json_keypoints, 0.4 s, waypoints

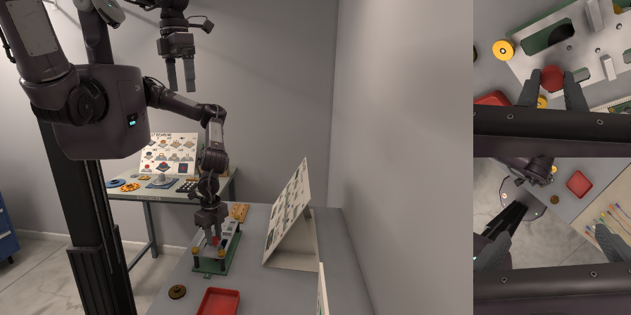R 333 -138 605, 0 0 -100, 59 -81 0, 110. L 366 -66 99, 0 1 -100, 63 78 1, 28. Base. Camera 520 -808 622, -8 95 -30, 100 7 -5
{"right": {"points": [332.9, -137.9, 725.5, 294.6, -85.6, 605.4, 371.5, -190.4, 605.6]}, "left": {"points": [365.8, -66.7, 218.8, 381.6, -47.1, 99.0, 351.0, -84.6, 98.6]}, "base": [0.0, 0.0, 0.000]}

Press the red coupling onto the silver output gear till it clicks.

{"right": {"points": [333.0, -137.3, 725.6, 294.6, -85.1, 605.6, 371.5, -189.9, 605.7]}, "left": {"points": [365.1, -66.5, 203.2, 371.6, -58.0, 83.2, 359.0, -73.5, 83.1]}, "base": [0.0, -0.1, 0.000]}
